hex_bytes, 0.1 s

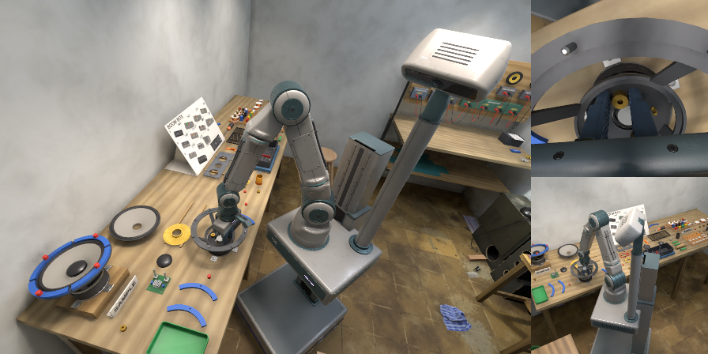R -67 782 604, 0 100 0, -49 0 -87, 20. Base. Camera 848, 6 62 79, 99 -10 0

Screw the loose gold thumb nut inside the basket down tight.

8008008008018007F6FFF800800800
